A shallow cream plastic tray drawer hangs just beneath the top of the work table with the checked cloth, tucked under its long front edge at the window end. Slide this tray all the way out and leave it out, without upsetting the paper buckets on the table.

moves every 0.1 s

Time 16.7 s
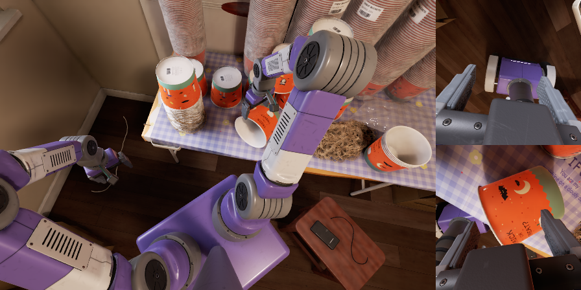C566 R538681368500600500583500556094e548568317 L408688306500600500583500556094e415572258

L500500500500500500494
L503502504501497500500
L508504511502493499479
L515509521502489498500
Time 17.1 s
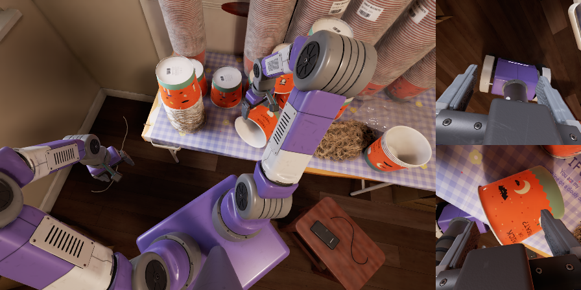C566 R538681368500600500583500556094e548568318 L410689309501600502579498561083e416572260

L522514530503485498468
L527518536504483497500
L528520538504483497481
L527523537504483497500
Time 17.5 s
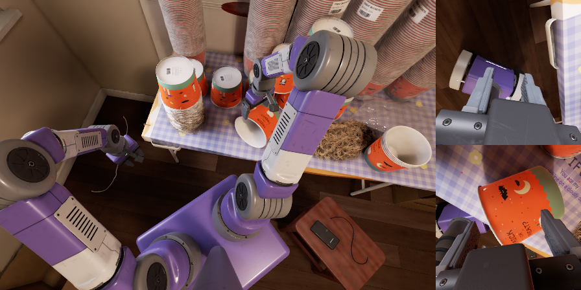C566 R538681368500600500583500556094e548568317 L421697324504600507561492579042e420578273

L526525535505483498486
L525527534505483498500
L524529533505483498500
L521531530504482497500
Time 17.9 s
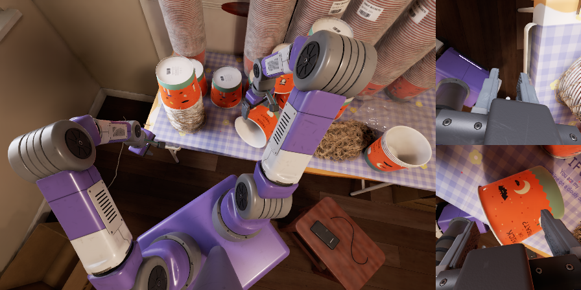C566 R538681368500600500583500556094e548568317 L432710338504599514539485591030e428587287

L518530526504483497500
L513525519504485498500
L509516512504489499500
L504508506502493499500
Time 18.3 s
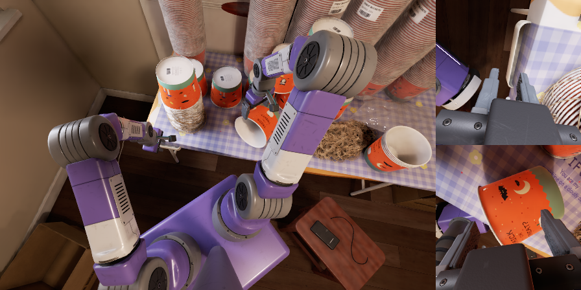C566 R538681368500600500583500556094e547568317 L437719346504598520520480596030e435596295

L501503502
hold
hold
L498508502
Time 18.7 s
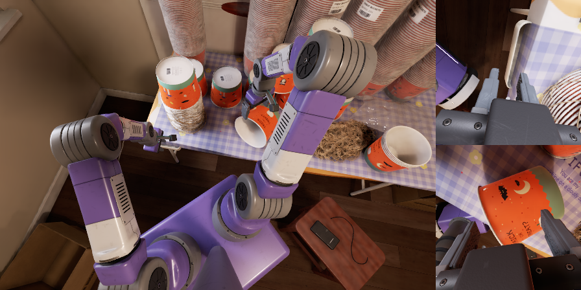C566 R538681368500600500583500556094e547568318 L437719346504598520518479596030e435597296

L495517504
L493523505
L493524506
L496524505
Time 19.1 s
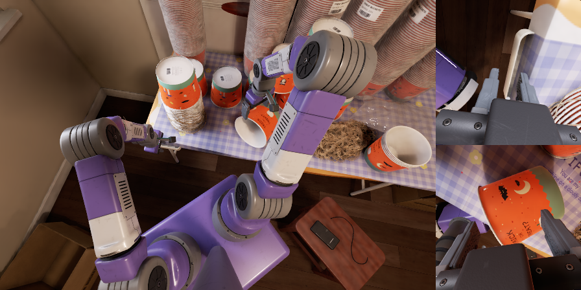C566 R538681368500600500583500556094e548568317 L434729348504598520518480596030e433605299

L498522503
L500518500
L500514498
L499511497
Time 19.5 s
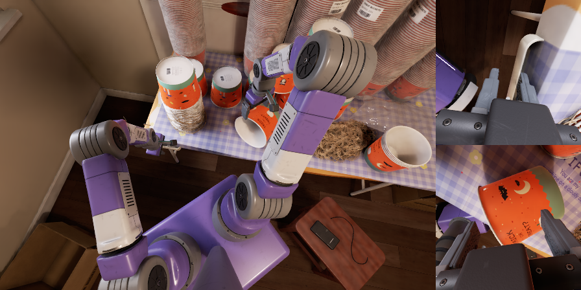C566 R538681368500600500583500556094e548568317 L434736348504598520519480596030e433612301

L499508498
hold
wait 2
L500500500500500500470
hold
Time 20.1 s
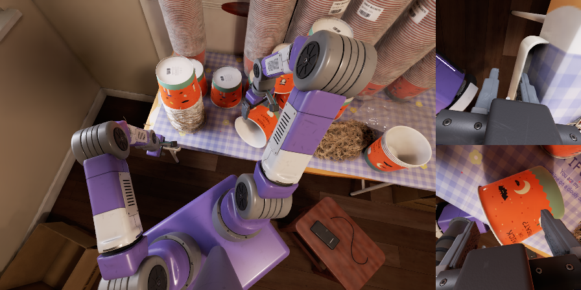C566 R538681368500600500583500556094e548568317 L434738348504598520519479596030e432614302

hold
hold
hold
hold
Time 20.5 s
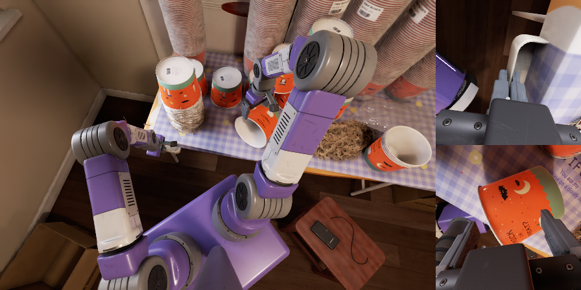C566 R538681368500600500583500556094e548568317 L434738348504598520519480596006e433614302

L500500500501500500500
hold
L499500496
L498500489
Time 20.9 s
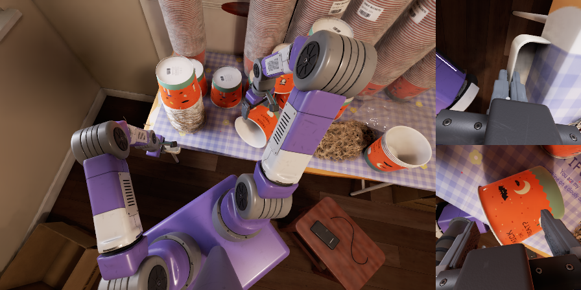C566 R538681368500600500583500556094e548568317 L434738346504598519519480596006e433613302

L496500478
L493500466
L492500458
L491500455
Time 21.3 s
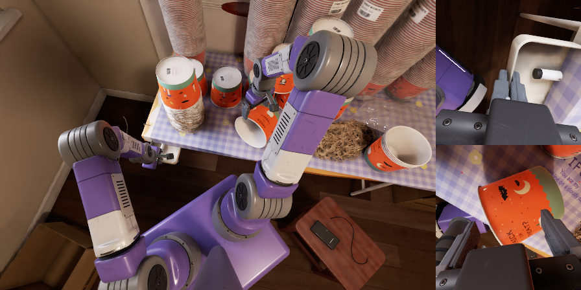C566 R538681368500600500583500556094e548568317 L431738331503598520519480596006e429609299

L491500454
L491501454
L492501459
L493501464e488498494
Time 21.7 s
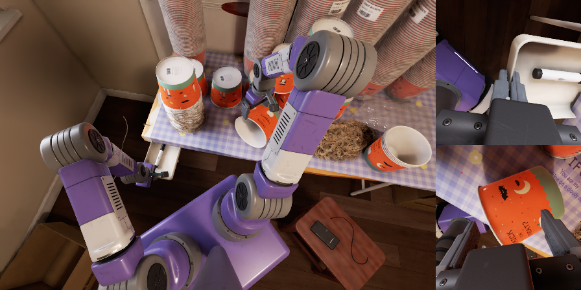C566 R538681368500600500583500556094e548568318 L427738313503598520519480596006e424606296

L495501472
L496500480
L497501486
L498501491
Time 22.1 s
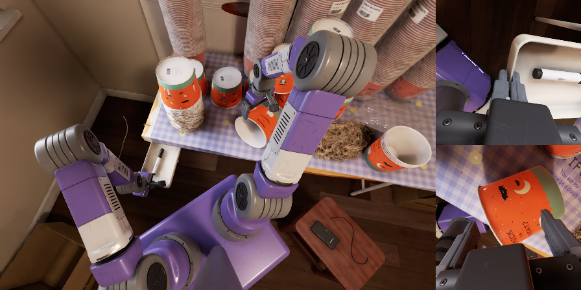C566 R537681368500600500583500556094e547568318 L426738305503598520519480596006e421606294

L499501494
hold
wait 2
L499501497500500499519
hold
